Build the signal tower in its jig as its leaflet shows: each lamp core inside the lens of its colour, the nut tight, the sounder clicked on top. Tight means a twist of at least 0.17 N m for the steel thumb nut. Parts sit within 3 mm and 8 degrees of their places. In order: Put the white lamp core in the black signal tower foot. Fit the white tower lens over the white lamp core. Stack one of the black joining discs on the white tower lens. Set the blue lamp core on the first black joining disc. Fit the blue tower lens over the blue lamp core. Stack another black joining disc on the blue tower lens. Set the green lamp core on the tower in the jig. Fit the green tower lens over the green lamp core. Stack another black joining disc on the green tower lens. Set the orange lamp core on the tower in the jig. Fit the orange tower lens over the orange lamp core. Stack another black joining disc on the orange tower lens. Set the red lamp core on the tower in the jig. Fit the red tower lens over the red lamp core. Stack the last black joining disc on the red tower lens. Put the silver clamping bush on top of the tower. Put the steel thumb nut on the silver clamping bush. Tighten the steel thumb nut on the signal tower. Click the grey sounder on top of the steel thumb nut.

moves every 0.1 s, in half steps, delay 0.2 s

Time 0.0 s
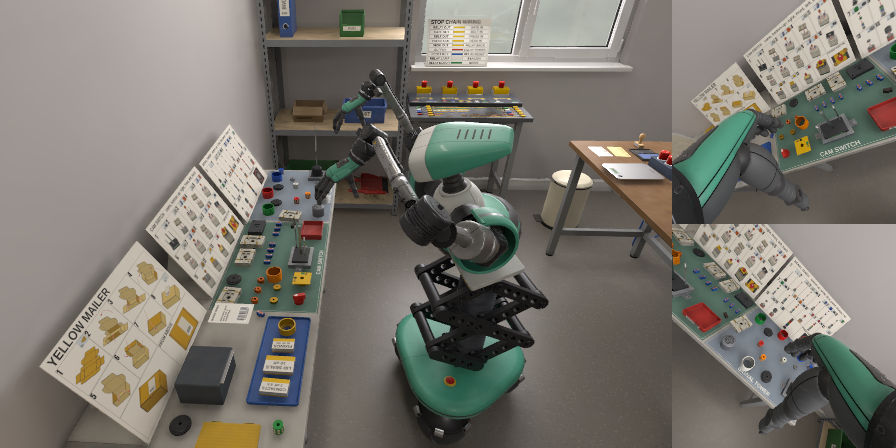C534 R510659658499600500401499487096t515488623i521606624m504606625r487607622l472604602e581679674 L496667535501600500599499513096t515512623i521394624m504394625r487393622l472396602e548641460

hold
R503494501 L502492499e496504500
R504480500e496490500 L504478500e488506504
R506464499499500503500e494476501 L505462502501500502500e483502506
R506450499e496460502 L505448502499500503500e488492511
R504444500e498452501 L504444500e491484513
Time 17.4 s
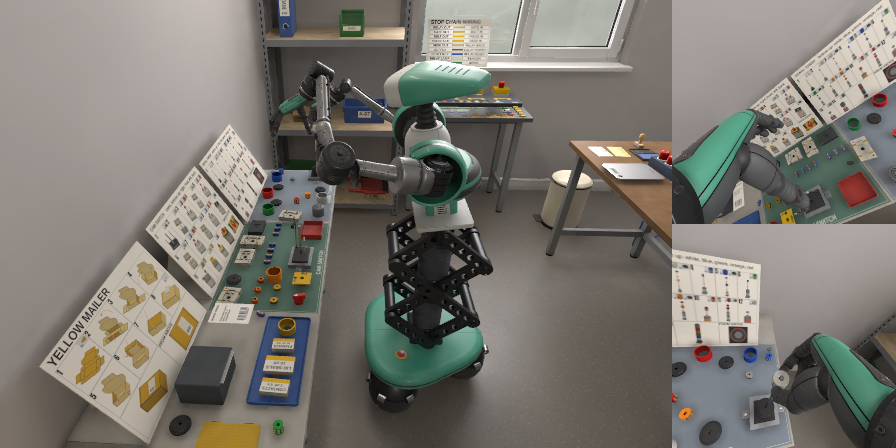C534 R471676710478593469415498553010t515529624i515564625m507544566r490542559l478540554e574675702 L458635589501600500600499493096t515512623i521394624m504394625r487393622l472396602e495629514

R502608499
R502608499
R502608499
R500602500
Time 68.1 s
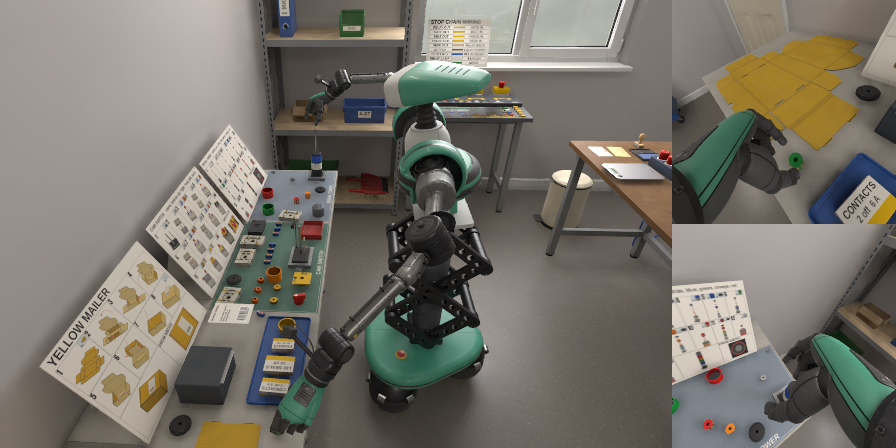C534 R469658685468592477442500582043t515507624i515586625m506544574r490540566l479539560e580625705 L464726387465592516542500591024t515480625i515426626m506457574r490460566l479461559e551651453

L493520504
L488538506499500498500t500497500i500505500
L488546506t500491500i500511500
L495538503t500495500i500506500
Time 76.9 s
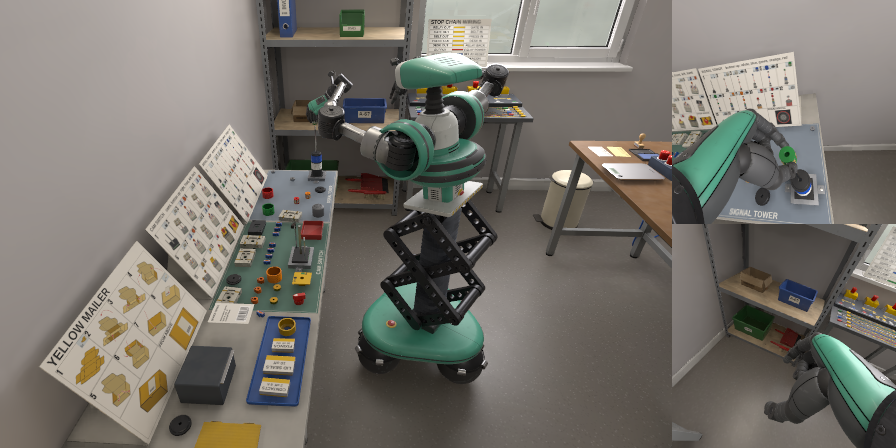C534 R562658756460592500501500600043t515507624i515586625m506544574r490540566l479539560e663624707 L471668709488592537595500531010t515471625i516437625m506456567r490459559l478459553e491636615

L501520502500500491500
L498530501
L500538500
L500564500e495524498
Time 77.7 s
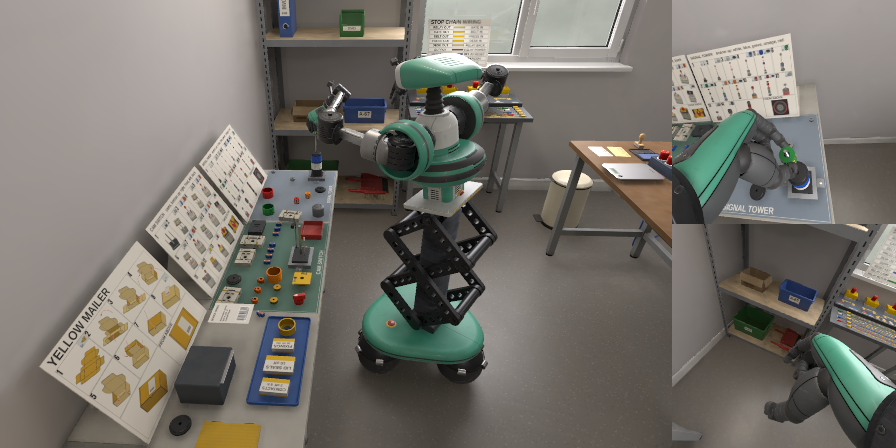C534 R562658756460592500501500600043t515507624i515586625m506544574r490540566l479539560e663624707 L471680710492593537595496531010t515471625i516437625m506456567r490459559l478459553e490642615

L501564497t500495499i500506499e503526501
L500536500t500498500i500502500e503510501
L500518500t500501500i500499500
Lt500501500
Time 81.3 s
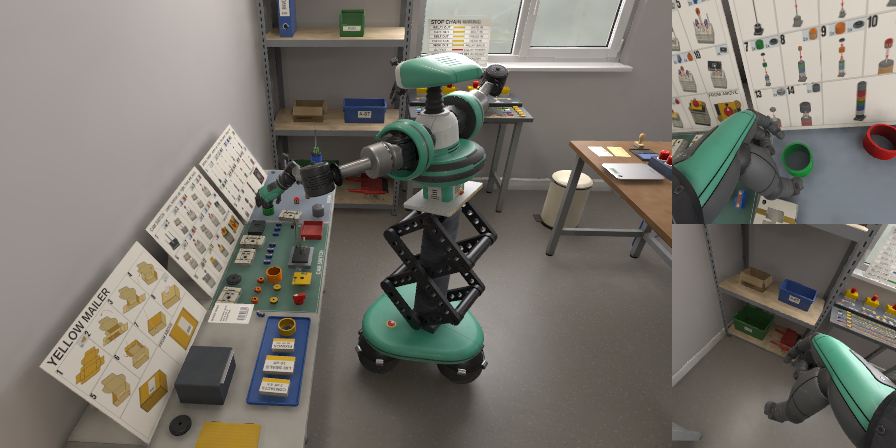C534 R562658756460592500501500600043t515507624i515586626m506544574r490540566l479539560e663624707 L425726626489592537595499531042t515492624i515414625m506456574r490460566l479461560e481653539

L494538519498500501500t500491500i500509500
L496534509t500497500i500502500
L501522502t500494500i501506500m500500498r500499498l500500498
Lt500498500i500503500m500500501r499500500l500501500
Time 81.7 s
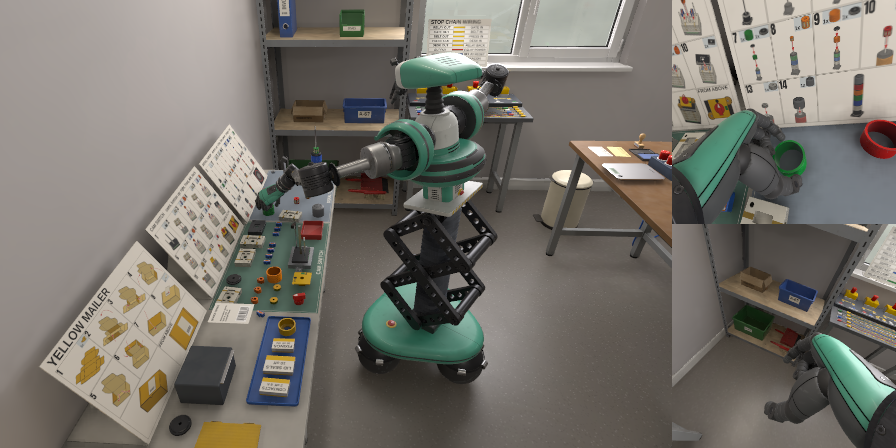C534 R562658756461592500501500600043t515507624i515586626m506544574r490540566l479539560e663624707 L424732628489593536595499531034t515487624i515420625m506456574r490460566l479461560e479655543

Lt500497500i500505500m500500501l500500501
Lt500497500i500504500m500500501r500500501l500500501
Lt500499500i500501500
Lt500495500i500505500m500500498r500500498l500500498
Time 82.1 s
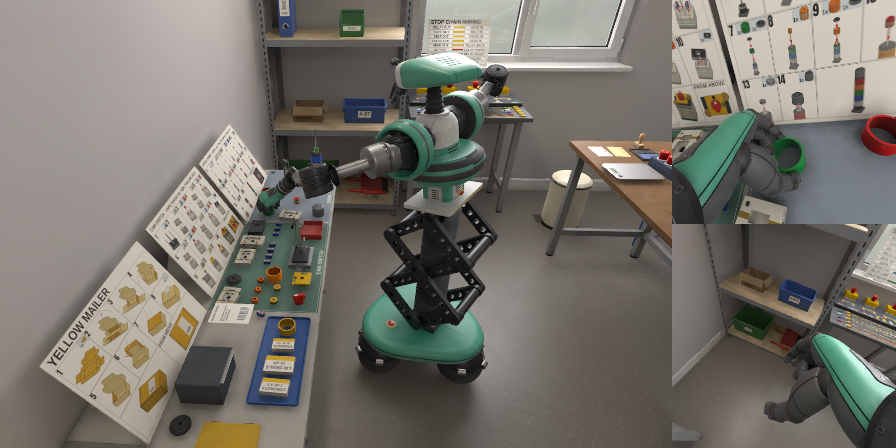C534 R562658756460592500501500600043t515507624i515586625m506544574r490540566l479539560e663624707 L424734628489592536595500531030t515484624i515423625m506456574r490460566l479461560e479657544

Lm500500497r500500497l501500497
L499492498t500494499i500506499m500500497
L499478498t501493499i501507499m500500497r500500497l501500497
L504454507t500493499m500500497r500500497
L510428520m500500497
L523412542m500500497r500499498l500499498e492474511
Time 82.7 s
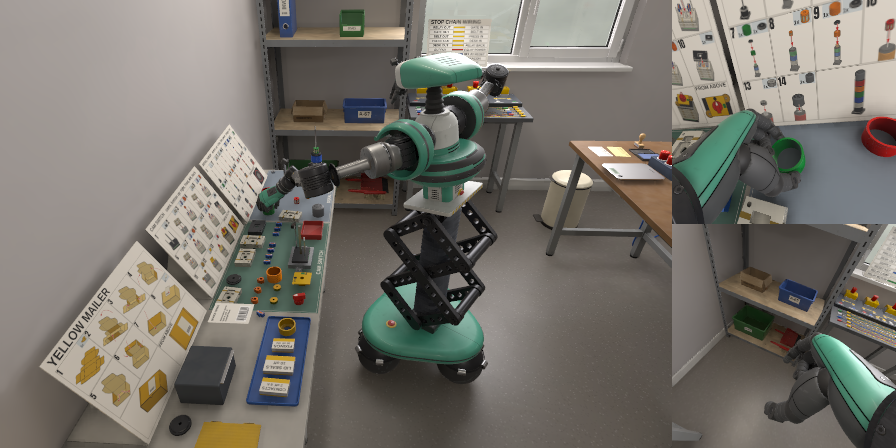C534 R562658756461592500501500600043t515507624i515586625m506544574r490540566l479539560e663624707 L424732628489592536595500531029t515483624i515424625m506456571r490460563l479461557e479656543

L541410569e484474535
L555416591e479482560
L559418600m500500499r500499499e479482573
L558420601e481480581
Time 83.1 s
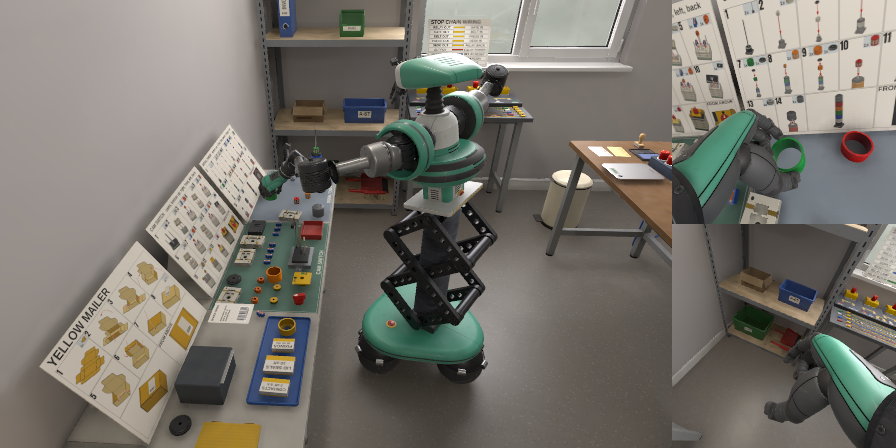C534 R562658756461592500501500600043t515507624i515586625m506544574r490540566l479539560e663624707 L428717636488592537595500531029t515483624i515424625m506456567r490459560l479460554e478652545

L558418601e485476586
L559420600e491476592
L559418600e497472596
L559420600e504470601
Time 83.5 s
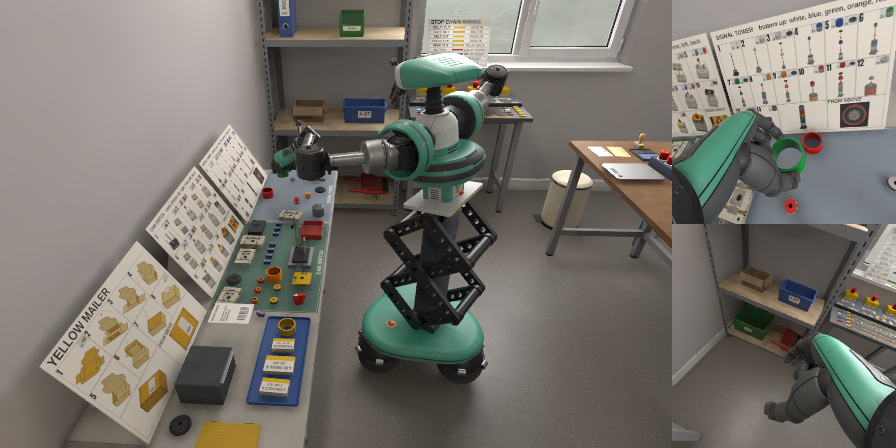C534 R562658756461592500501500600043t515507624i515586626m506544574r490540566l479539560e663624707 L440701656489592536595500531029t515483624i515424625m506456566r490459559l479460554e474648561

L559420598e512466604
L559418600e521464604
L559420598e531464605
L560424602e542468609
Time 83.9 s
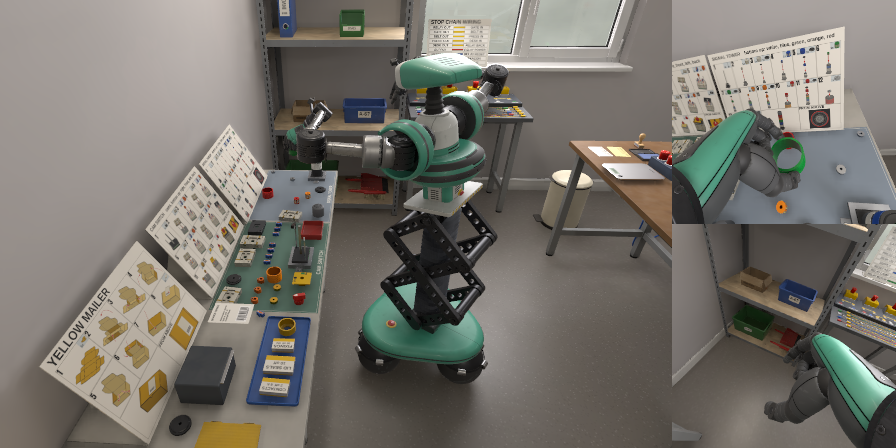C534 R562658756461592500501500600043t515507624i515586626m506544574r490540566l479539560e663624707 L452684676489592536595500531029t515483624i515424625m506456566r490459559l479460554e475642581

L562436605e553468610
L561458599e559476603
L552480586e557488586
L534494559503500501500t501494499e541494555
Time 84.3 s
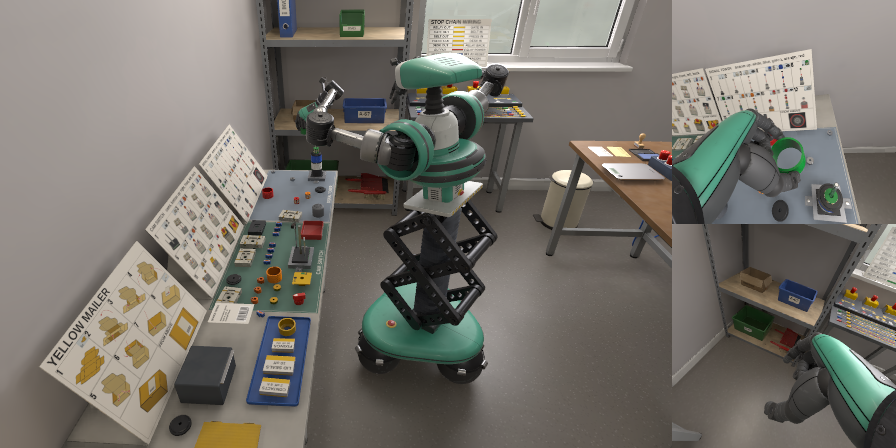C534 R562658756461592500501500600043t515507624i515586625m506544574r490540566l479539560e663624707 L464669697489593536595500531029t515483624i515424625m506456566r490459559l479460554e483635603

L516500528e520498526
hold
hold
hold
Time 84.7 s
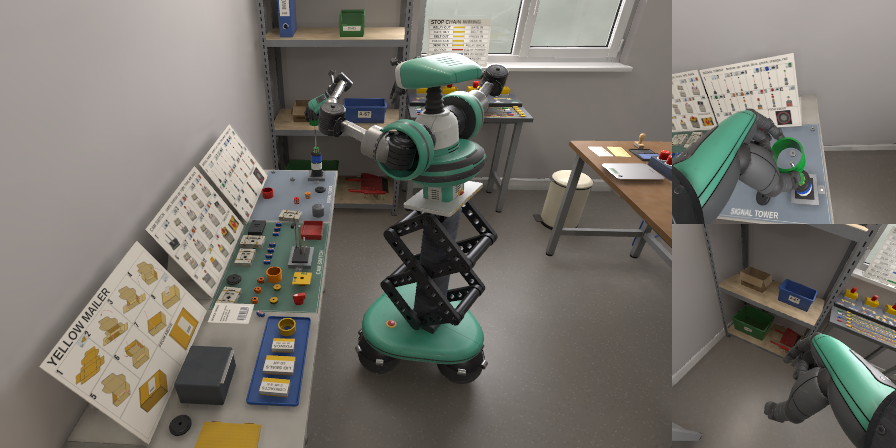C534 R562658756460592500501500600043t515507624i515586626m506544574r490540566l479539560e663624707 L472667710488592536595500531029t515483624i515424625m506456566r490459559l479460554e492633616

L500528500
L500558500
L497590499
L497602499
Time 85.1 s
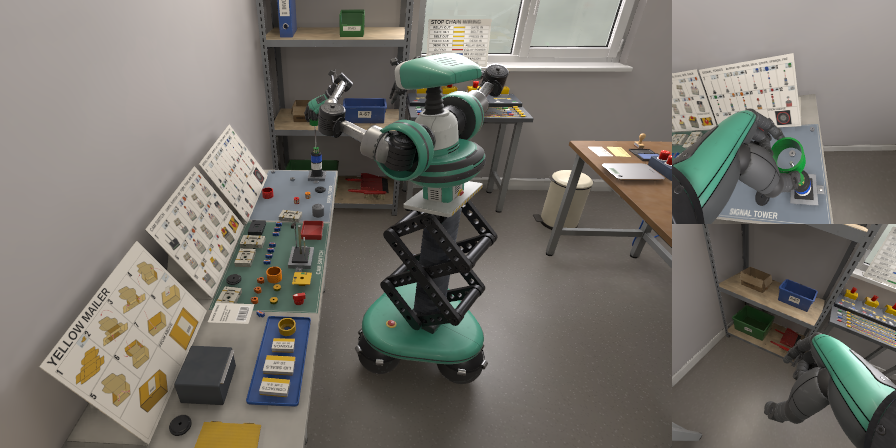C534 R562658756460592500501500600043t515507624i515586626m506544574r490540566l479539560e663624707 L471668710488592537595500531029t515483624i515424625m506456566r490459559l479460554e491634615

L500610500e497548504
L502604499e500542500
L502584499
L502562499t501495500i500505500
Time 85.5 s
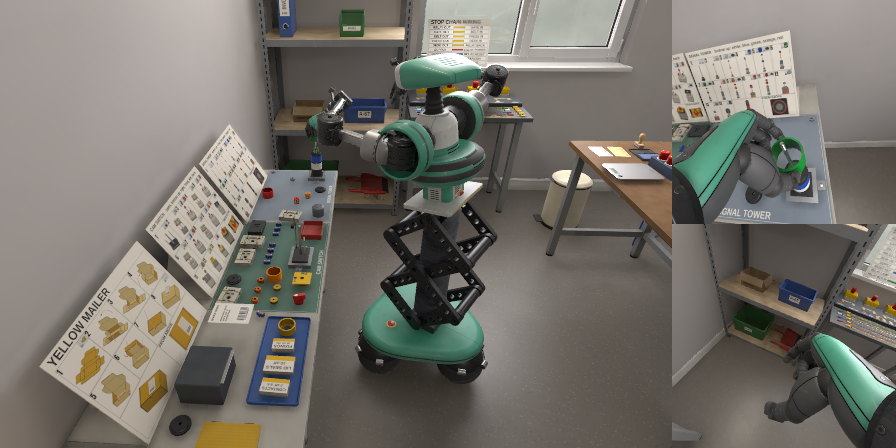C534 R562658756461592500501500600043t515507624i515586626m506544574r490540566l479539560e663624707 L471688710488592537595500531029t515483624i515424625m506456566r490459559l479460554e490643615

L500536500t500498500i500502500
L500516500t500501500i500499500
L499504498t500501500i500499500
Lt500502500i500498500
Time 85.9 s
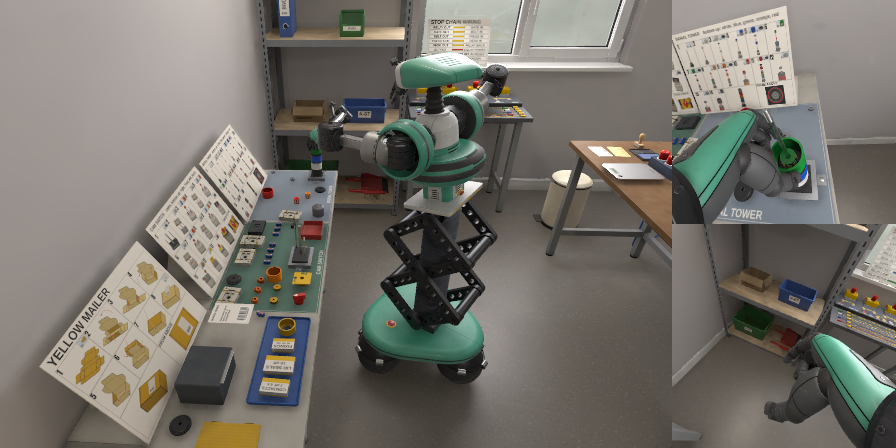C534 R562658756460592500501500600043t515507624i515586626m506544574r490540566l479539560e663624707 L471701709488592537595500531029t515484624i515424626m506456566r490459559l479460554e490650615

Lt500503500i500498500
Lt500506500i500494500m500500501r500500501l500500501
Lt500507500i500493500m500500504r500500502l500500502
Lt500505500i500494500m500500506
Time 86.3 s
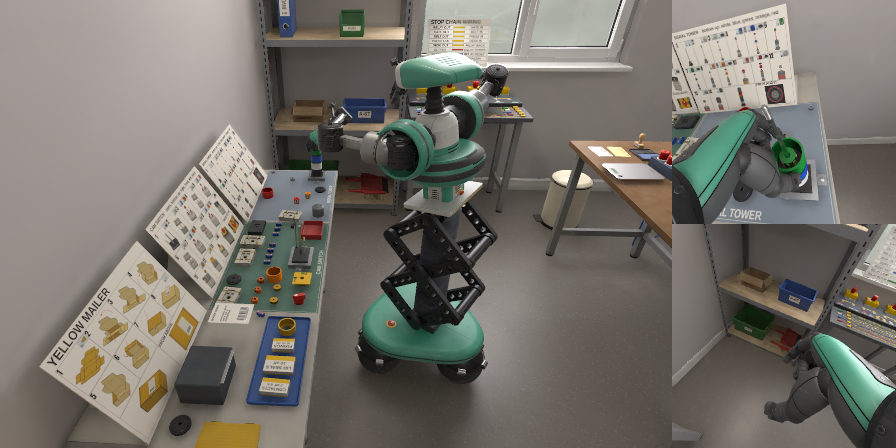C534 R562658756460592500501500600043t515507624i515586626m506544574r490540566l479539560e663624707 L471702709488592537595500531032t515486624i515422626m506456566r490459559l479460554e490650615

Lm500500506r500500502
Lr499500502l500500502
Lm500500502
Lr500500502
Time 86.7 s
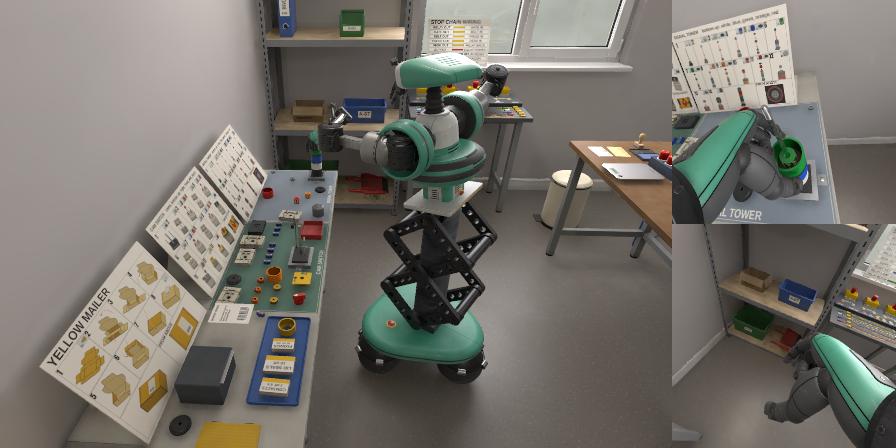C534 R562658756460592500501500600043t515507624i515586626m506544574r490540566l479539560e663624707 L471702709488592537595500531042t515492624i515415626m506456572r491459561l479460556e490650615

L503498496r500500502l500500502
L505496488
L509490464r500500502
L513484433500498500500r500501501l501501501
L504488402497496499500r500501501e451488424
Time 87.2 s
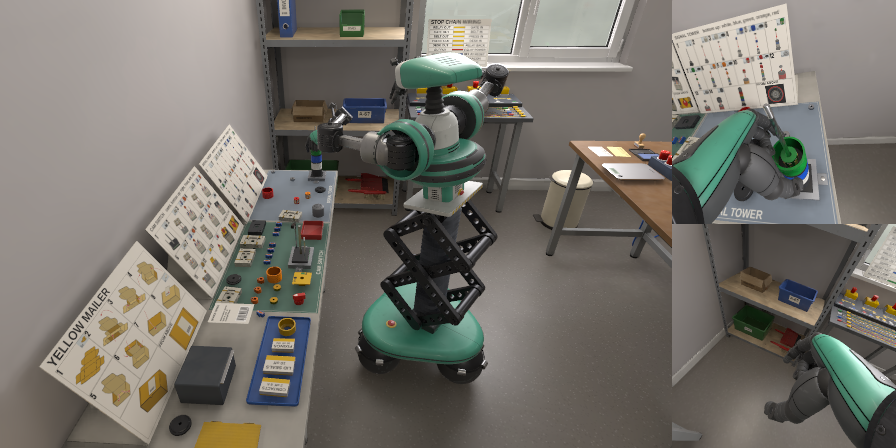C534 R562658756460592500501500600043t515507624i515586625m506544574r490540566l479539560e663624707 L472702709488592537595500531043t515493624i515414626m506456574r490459565l478460558e490650614

L483500378497492499500e448490405
L464512366497488499500e451498390
L457516365499486498500e461502383
L454518364497486499500e471502380
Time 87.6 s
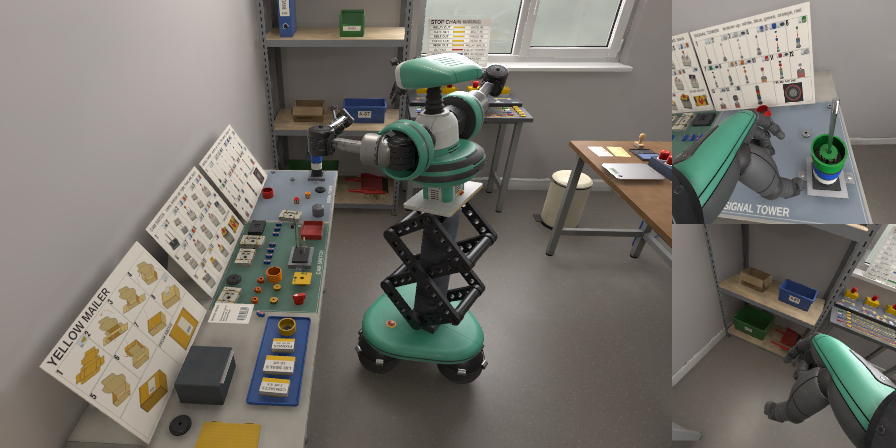C534 R562658756460592500500500600043t515507624i515586625m506544574r490540566l479539560e663624707 L472701691487592536594500533043t515493624i515414626m506456574r490460566l479461559e481648600

L454518364497488499500e481502378
L453518362496488497500e491502375
L451518363496486497500e501500374
L451518363497486499500e513500375
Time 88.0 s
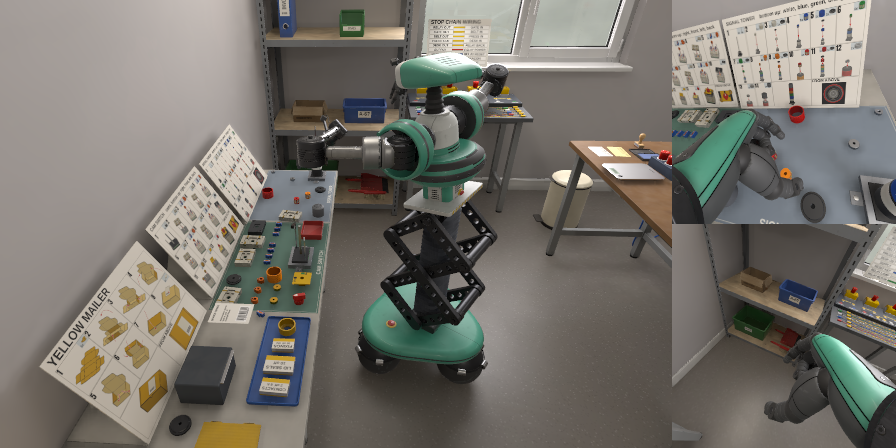C534 R562658756460592500500500600043t515507624i515586626m506544574r490540566l479539560e663624707 L464703668485593535591500541043t515493624i515414626m506456574r490460566l479461559e474649576

L454518364497486499500e523498376
L455518366497486499500e533498378
L455516366497486499500e543498382
L455516366499488498500e555498387
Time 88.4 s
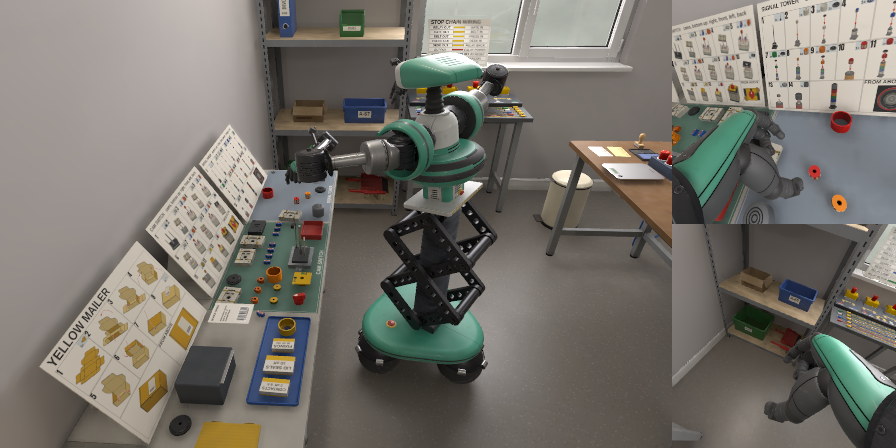C534 R562658756460592500500500600043t515507624i515586626m506544574r490540566l479539560e663624707 L453707637482593532587499550043t515493624i515414626m506456574r490460566l479461559e476648551

L455516366500488500500e563496394
L452516365498486501500
L452516365497486499500
L455518366497486499500
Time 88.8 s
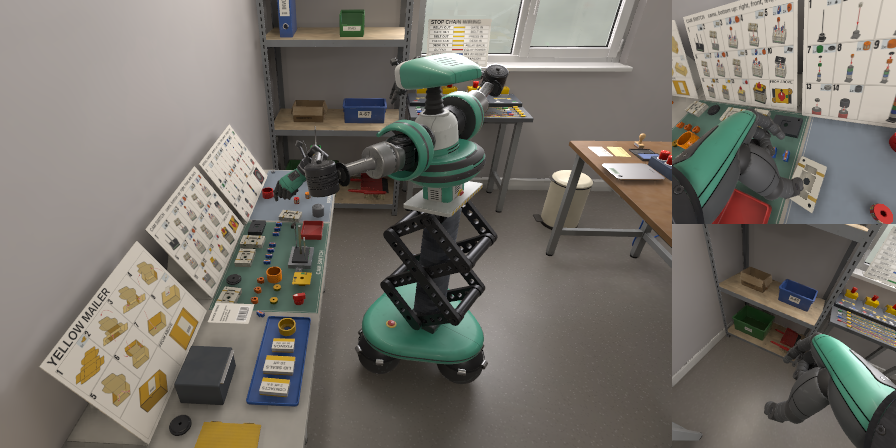C534 R562658756460592500500500600043t515507624i515586626m506544574r490540566l479539560e663624707 L444711610480593530582499557043t515493624i515414626m506456574r490460566l479461559e487648527

L455518366499486498500
L453516367500486500500
L452516365500488500500
L455516366498488501500
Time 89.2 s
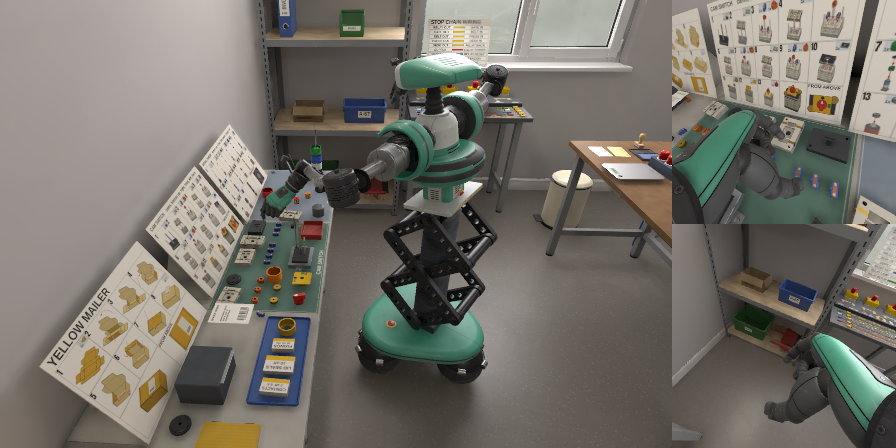C534 R562658756460592500501500600043t515507624i515586625m506544574r490540566l479539560e663624707 L435714586478594527577499564043t515493624i515414626m506456574r490460566l479461559e501647512

L455516366497486499500
L453516367497486499500e537500479
L453516367499486498500
L454516369500486500500
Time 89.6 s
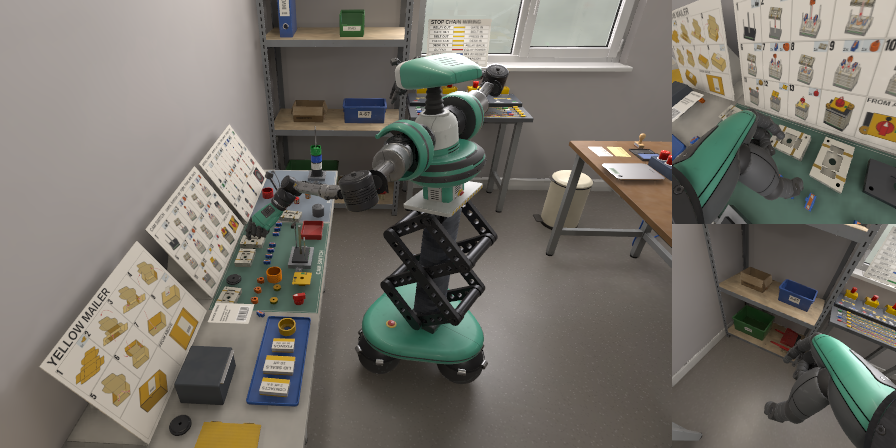C534 R562658756460592500501500600043t515507624i515586625m506544574r490540566l479539560e663624707 L426717559477594525571500570043t515493624i515414626m506456574r490460566l479461559e512645505

L456516372498488501500
L463520391498490501500
L476530425498492501500
L486530460
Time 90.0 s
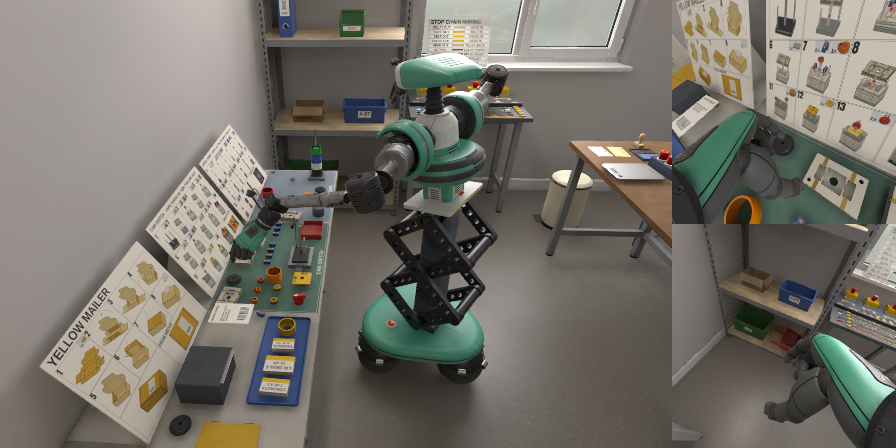C534 R562658756460592500501500600043t515507624i515586625m506544574r490540566l479539560e663624707 L415721529475594521564499577043t515493624i515414626m506456574r490460566l479461559e515645503

L495518485
hold
hold
L501498502
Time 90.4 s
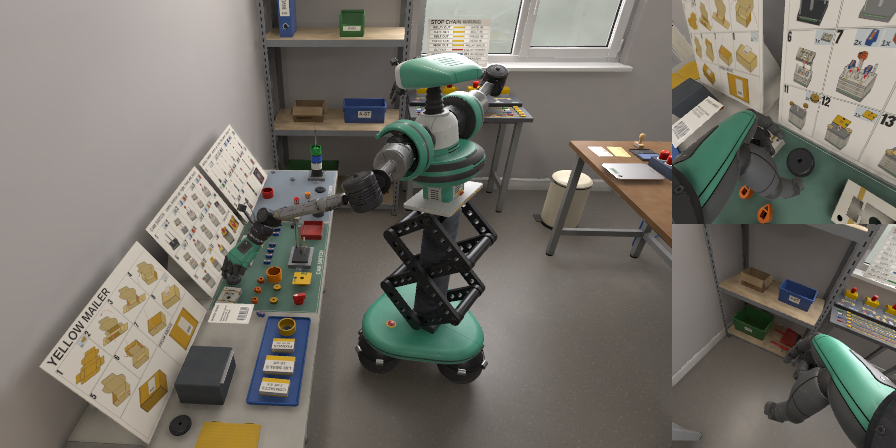C534 R562658756460592500501500600043t515507624i515586626m506544574r490540566l479539560e663624707 L412726518474594520561500579043t515493624i515414626m506456574r490460566l479461559e514645504

hold
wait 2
L499498503
hold
hold
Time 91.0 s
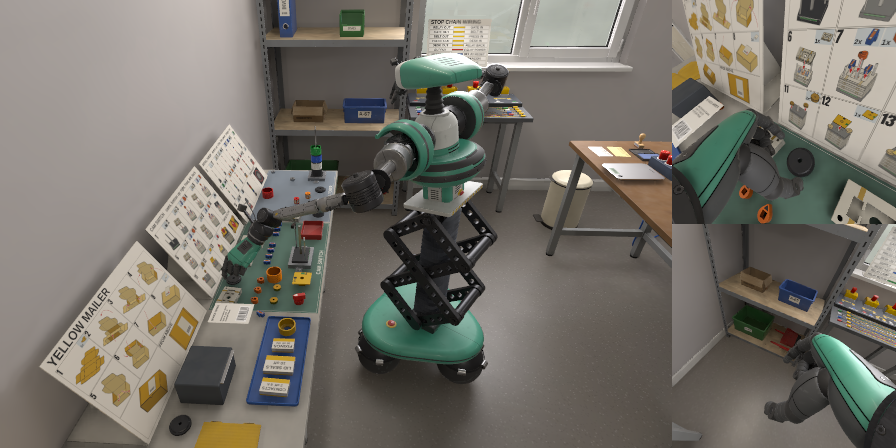C534 R562658756461592500501500600043t515507624i515586625m506544574r490540566l479539560e663624707 L412726518474594520561500579043t515493624i515414626m506456574r490460566l479461559e514645504

hold
L492522506
L484544513
L486554512
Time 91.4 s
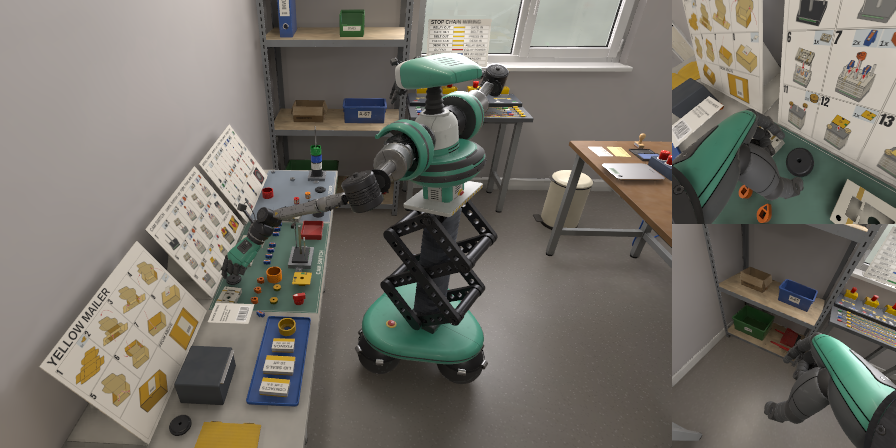C534 R562658756460592500501500600043t515507624i515586625m506544574r490540566l479539560e663624707 L411726518474594520561500579043t515493624i515414626m506456574r490460566l479461559e513645504

L493548504
L500530500
hold
hold
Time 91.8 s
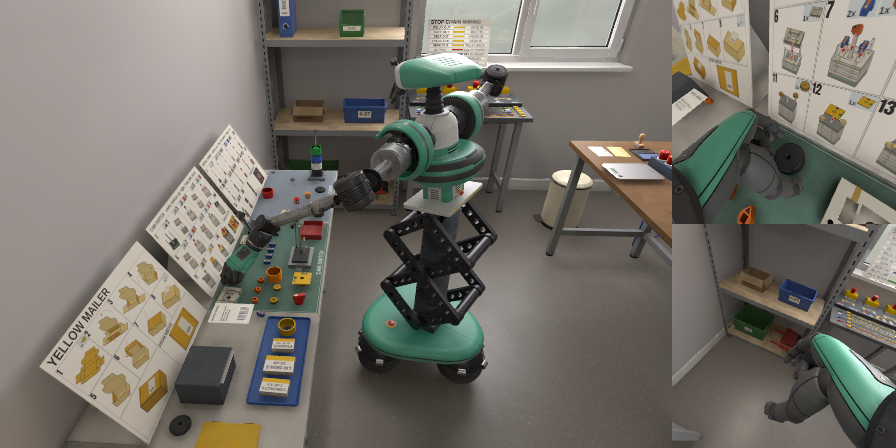C534 R562658756461592500501500600043t515507624i515586626m506544574r490540566l479539560e663624707 L409735520474595520561500579043t515493624i515414626m506456574r490460566l479461559e507647507

hold
hold
Lt499494500i500505500
Lt499489500i500510500
Lt499488500i500511500
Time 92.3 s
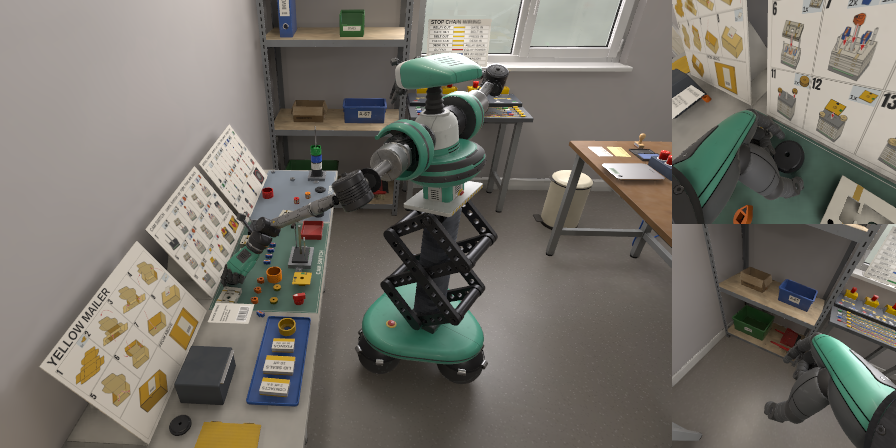C534 R562658756460592500501500600043t515507624i515586626m506544574r490540566l479539560e663624707 L409736520474594520561500579042t516492624i515414626m506456574r490460566l479461559e507647508

Lt499497500i500502500
Lt499496500i500503500m500500498r500500498l500500498
Lt500496500m500500497r500500497
Lm500500497l500500497
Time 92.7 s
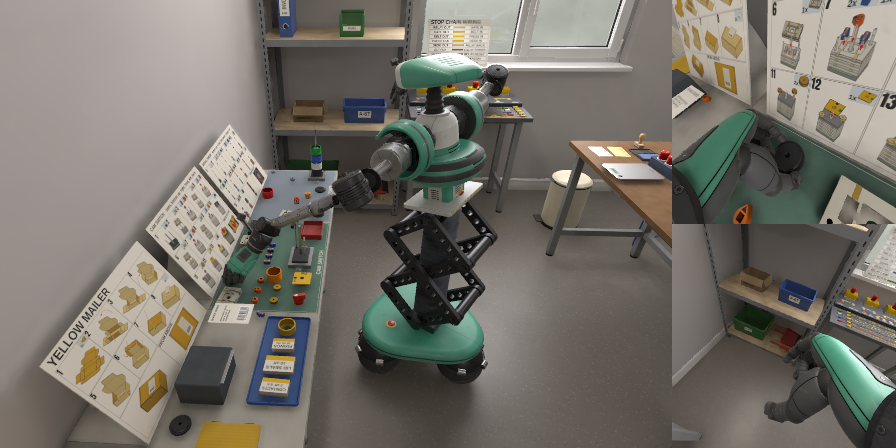C534 R562658756460592500501500600043t515507624i515586626m506544574r490540566l479539560e663624707 L409736520474594520561500579031t516485624i515422626m506456574r490460566l479461559e507647508

Lt500495499i501504499m500500497r500500497l500499498
Lt499494499i500504499r500499498
hold
hold
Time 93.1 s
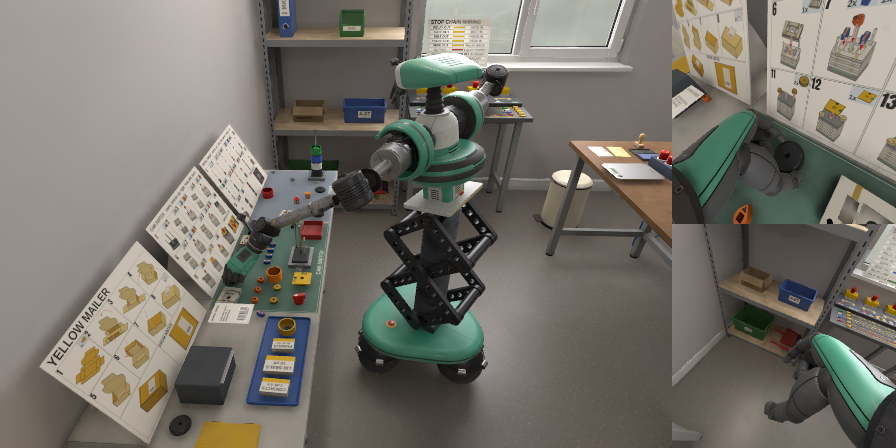C534 R562658756460592500501500600043t515507624i515586626m506544574r490540566l479539560e663624707 L409736520474594520561500579029t516484624i515424625m506456570r490460562l478460556e507647508

L499488498
L500472500
L504446512500500500500
L512430532500504500500e531496482
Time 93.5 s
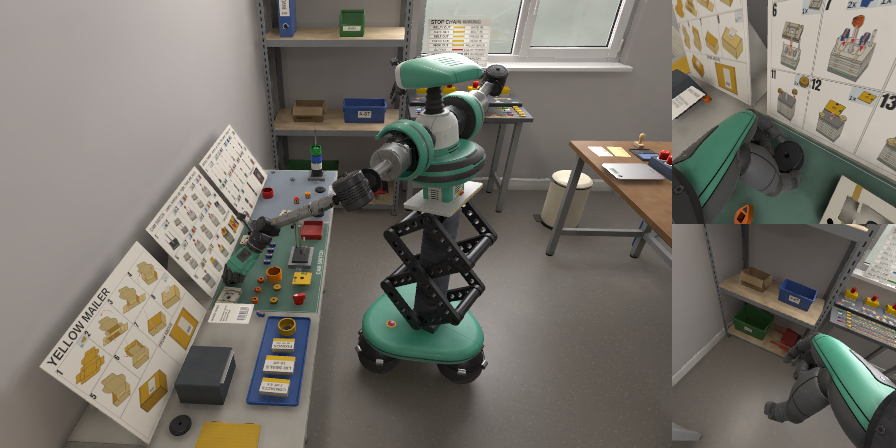C534 R562658756461592500501500600043t515507624i515586626m506544574r490540566l479539560e663624707 L409735520474594520561500579029t515483624i515423625m506456569r490459562l478460556e507647508

L523432567500508500500e526502485
L532446598500512500500
L536454621500514500500t502496500i501504500l501500499
L539460626499514498500
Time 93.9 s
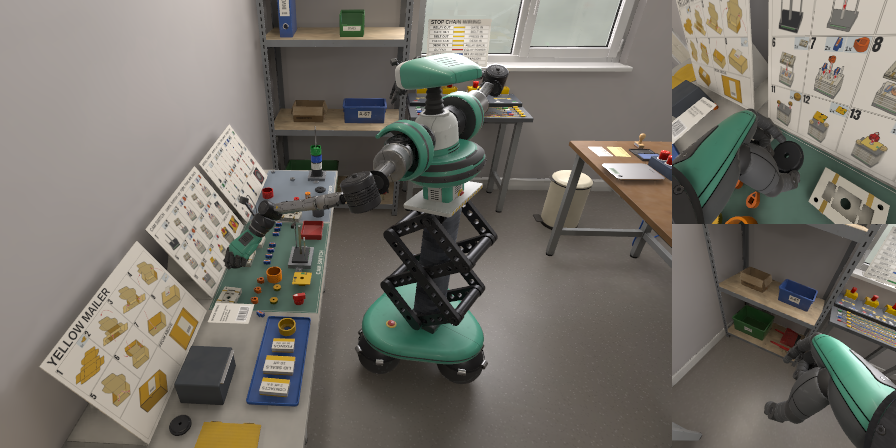C534 R562658756461592500501500600043t515507624i515586625m506544574r490540566l479539560e663624707 L411724526474595520563500578029t515483624i515423625m506456569r490459562l478460556e512646504

L541460630501516497500
L541460630502516499500
L543460629502516499500
L543460629500514500500
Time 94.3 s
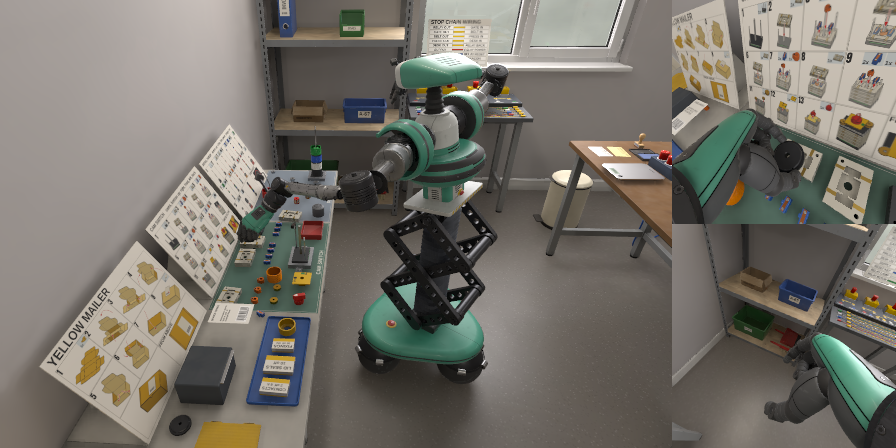C534 R562658756461592500501500600043t515507624i515586626m506544574r490540566l479539560e663624707 L420714554477595523571500570029t516483624i515423625m506456569r490459561l479460555e511645505

L540460628500514500500
L540460628502516499500t499496500
L540460628502516499500
L542458627500516500500
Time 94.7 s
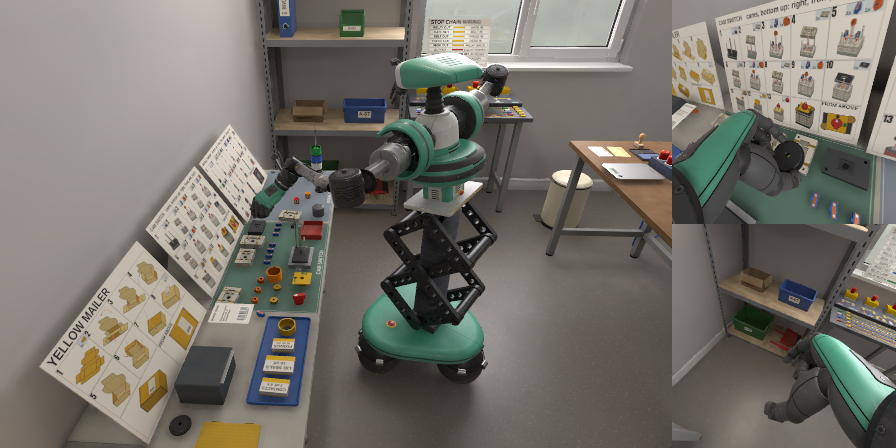C534 R562658756461592500501500600043t515507624i515586626m506544574r490540566l479539560e663624707 L429706580479595525578500563029t516483624i515423625m506456569r490459561l479460555e503646510

L542458627500514500500
L542460627500514500500e435494580
L539460626499514498500e438488590
L539458626500516500500e444484593
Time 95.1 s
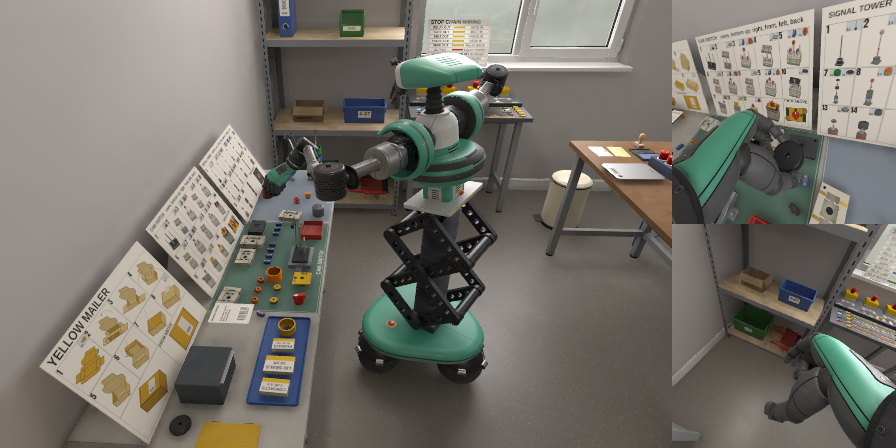C534 R562658756461592500501500600043t515507624i515586625m506544574r490540566l479539560e663624707 L437698606482594528584500555029t515483625i515423625m506456569r490459561l479460555e491646522

L542460627502516499500e451486603
L541460625502516499500e459484606
L540456628502514499500e466482611
L541460625500514500500e475482615
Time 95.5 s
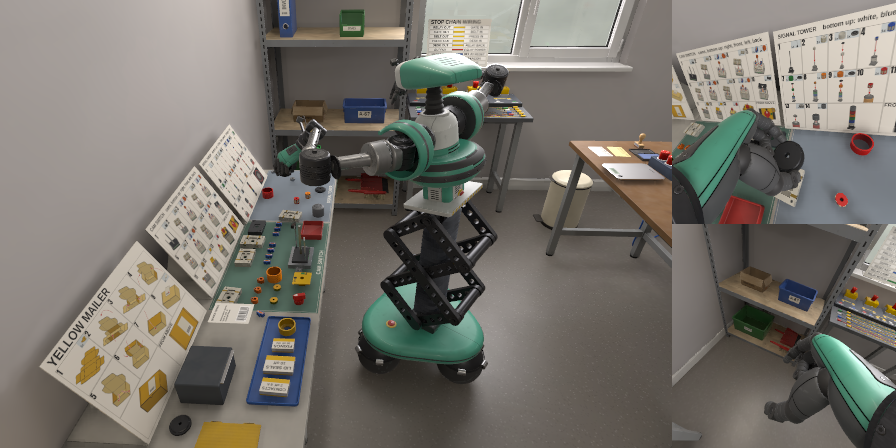C534 R562658756461592500501500600043t515507624i515586626m506544574r490540566l479539560e663624707 L445690631485595529589500546029t515483625i515423625m506456569r490459561l479460555e479644541

L542460627500516500500e485482617
L541458625500516500500e495480615
L541458625502514499500t501496499e505480616
L541458625503514501500e514480612
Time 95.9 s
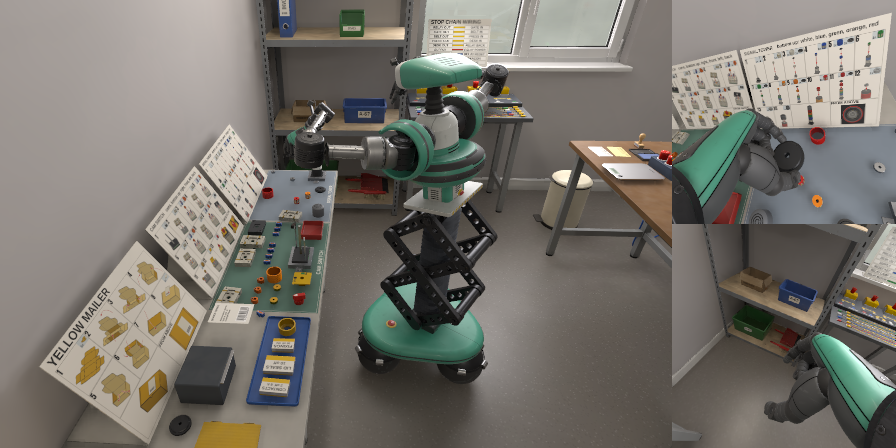C534 R562658756461592500501500600043t515507624i515586625m506544574r490540566l479539560e663624707 L454682657489595530593499536029t515483625i515423625m506456569r490459561l479460555e474640564

L542458627503516501500e524478614
L542460627501516502500e534478611
L542466627500512500500e545484616
L538470624503510501500e554486612
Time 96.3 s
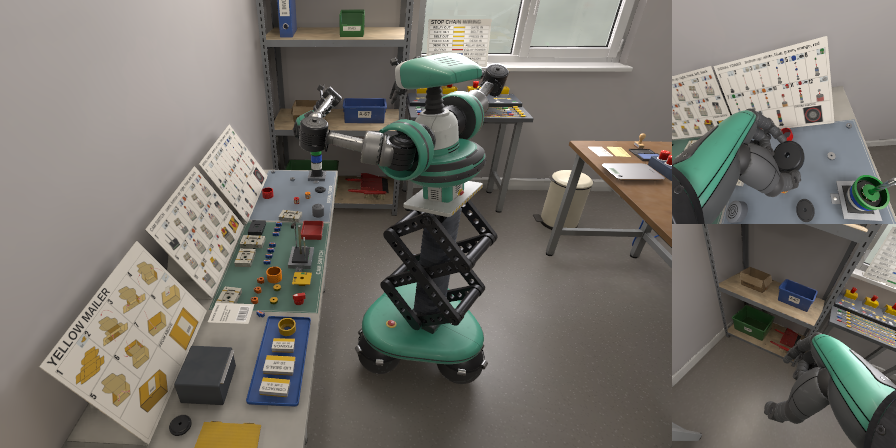C534 R562658756461592500501500600043t515507624i515586625m506544574r490540566l479539560e663624707 L462674683492595531596499527029t516483624i515423625m506456569r490459561l479460555e477636587

L534484608e556494597
L526492583e550496578
L514500546
hold
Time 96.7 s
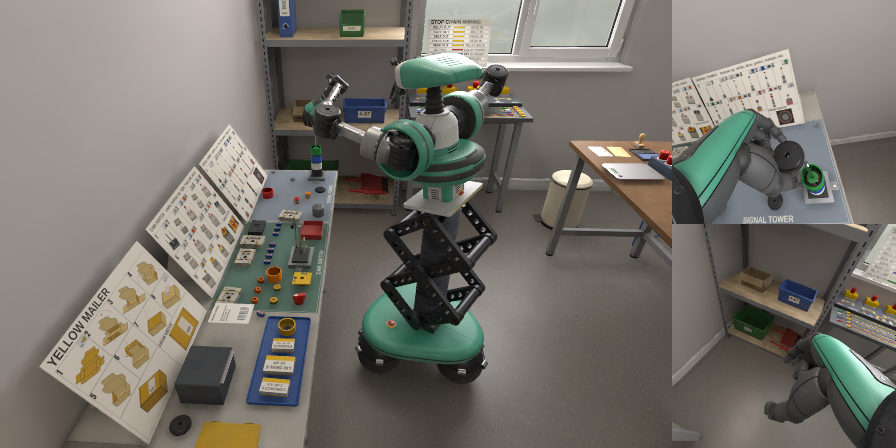C534 R562658756461592500501500600043t515507624i515586626m506544574r490540566l479539560e663624707 L470669706494595532598499521029t516483624i515423625m506456569r490459561l479460555e487633609

hold
hold
hold
hold
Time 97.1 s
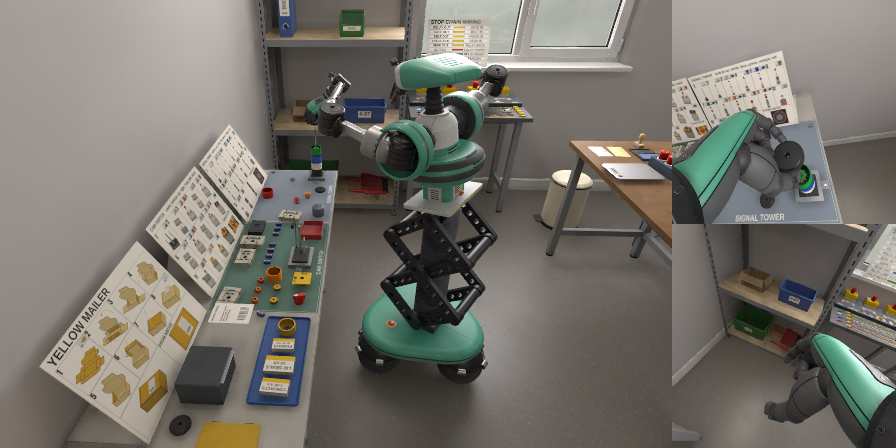C534 R562658756461592500501500600043t515507624i515586626m506544574r490540566l479539560e663624707 L471669710493594533598499521029t516483624i515423625m506456569r490459561l479460555e491633615

hold
hold
hold
L501508497
L502516499
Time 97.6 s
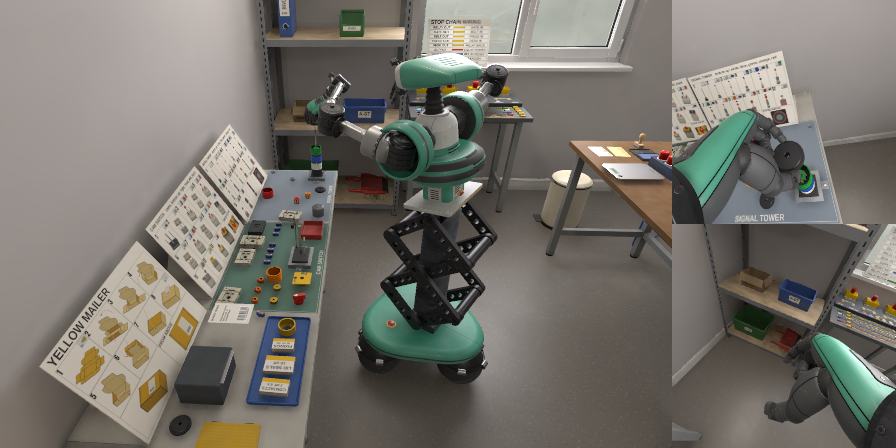C534 R562658756460592500501500600043t515507624i515586625m506544574r490540566l479539560e663624707 L471669710493594533598499521029t516483624i515423625m506456569r490459561l479460555e491633615

L500524500497500499500
L500530500
L500550500
L500570500
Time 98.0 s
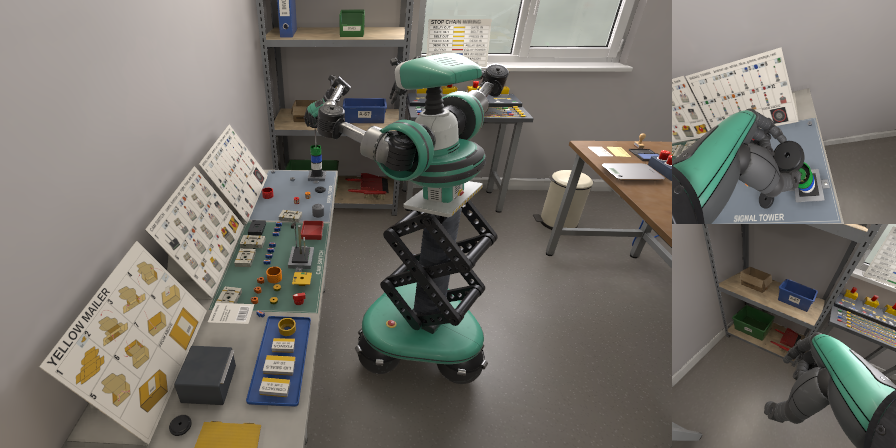C534 R562658756460592500501500600043t515507624i515586626m506544574r490540566l479539560e663624707 L471673710494595532598499521029t516483624i515423625m506456569r490459561l479460555e491634615

L500586500e496538500
L499588498e496536497
L499574498e498530501
L501554497t501497500i500503500
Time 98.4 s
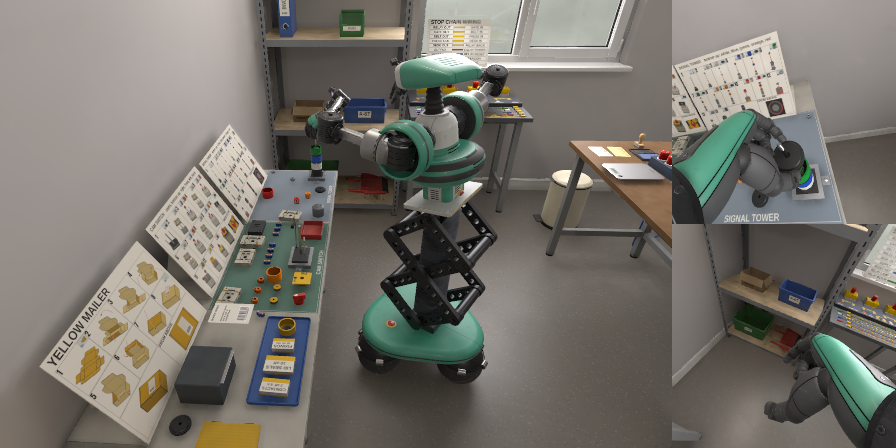C534 R562658756460592500501500600043t515507624i515586626m506544574r490540566l479539560e663624707 L471688710494595531598499521029t516483624i515423625m506456569r490459561l479460555e490641615

L502532499t500499500i500501500
L500514500t500501500i500499500
L500504500t500501500i500499500
Lt500502500i500498500
